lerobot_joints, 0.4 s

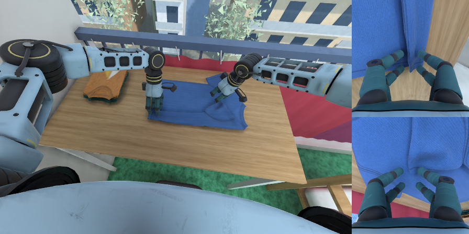R joints 91 34 -113 83 -89 53 98, 564 -133 33, 19 17 -97, -67 74 0, 26, tips 18 -21 131, 19 21 131, -19 20 131, -19 -20 131. L joints 87 29 -110 79 107 -83 46, 451 149 30, -36 0 -93, -93 -1 36, 26, tips 18 22 131, 19 -21 131, -19 -21 131, -19 21 131. Torso joints 681. Base. Head 8 60. Camera 121 9 563, 49 7 -87, 14 -99 0
{"right_j1.pos": 90.8, "right_j2.pos": 33.5, "right_j3.pos": -112.9, "right_j4.pos": 83.3, "right_j5.pos": -88.8, "right_j6.pos": 52.8, "right_j7.pos": 98.0, "right_grip.pos": 23, "right_thumb_x.pos": 18.3, "right_thumb_y.pos": -21.5, "right_thumb_z.pos": 130.9, "right_index_x.pos": 18.6, "right_index_y.pos": 20.9, "right_index_z.pos": 130.6, "right_middle_x.pos": -18.6, "right_middle_y.pos": 19.7, "right_middle_z.pos": 131.3, "right_ring_x.pos": -18.6, "right_ring_y.pos": -19.7, "right_ring_z.pos": 131.1, "left_j1.pos": 87.2, "left_j2.pos": 29.2, "left_j3.pos": -109.8, "left_j4.pos": 78.8, "left_j5.pos": 107.4, "left_j6.pos": -82.9, "left_j7.pos": 46.0, "left_grip.pos": 23, "left_thumb_x.pos": 18.4, "left_thumb_y.pos": 21.5, "left_thumb_z.pos": 131.1, "left_index_x.pos": 18.6, "left_index_y.pos": -20.9, "left_index_z.pos": 130.9, "left_middle_x.pos": -18.6, "left_middle_y.pos": -21.1, "left_middle_z.pos": 130.9, "left_ring_x.pos": -18.6, "left_ring_y.pos": 21.5, "left_ring_z.pos": 130.7, "t1.pos": 680.5, "forward.pos": 0.0, "left.pos": 0.0, "turn_left.pos": 0.0, "pan.pos": 8.1, "tilt.pos": 60.1}

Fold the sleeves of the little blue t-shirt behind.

{"right_j1.pos": 91.7, "right_j2.pos": 32.1, "right_j3.pos": -112.1, "right_j4.pos": 81.7, "right_j5.pos": -87.2, "right_j6.pos": 55.5, "right_j7.pos": 94.9, "right_grip.pos": 22, "right_thumb_x.pos": 18.2, "right_thumb_y.pos": -20.7, "right_thumb_z.pos": 130.8, "right_index_x.pos": 18.6, "right_index_y.pos": 19.9, "right_index_z.pos": 130.6, "right_middle_x.pos": -18.6, "right_middle_y.pos": 19.7, "right_middle_z.pos": 131.4, "right_ring_x.pos": -18.6, "right_ring_y.pos": -19.6, "right_ring_z.pos": 131.1, "left_j1.pos": 89.6, "left_j2.pos": 31.3, "left_j3.pos": -109.7, "left_j4.pos": 83.0, "left_j5.pos": 105.6, "left_j6.pos": -81.4, "left_j7.pos": 48.3, "left_grip.pos": 22, "left_thumb_x.pos": 18.4, "left_thumb_y.pos": 20.8, "left_thumb_z.pos": 130.9, "left_index_x.pos": 18.6, "left_index_y.pos": -20.4, "left_index_z.pos": 130.6, "left_middle_x.pos": -18.6, "left_middle_y.pos": -20.6, "left_middle_z.pos": 130.9, "left_ring_x.pos": -18.6, "left_ring_y.pos": 20.9, "left_ring_z.pos": 130.6, "t1.pos": 680.0, "forward.pos": -0.1, "left.pos": -0.1, "turn_left.pos": 0.0, "pan.pos": 8.1, "tilt.pos": 60.1}
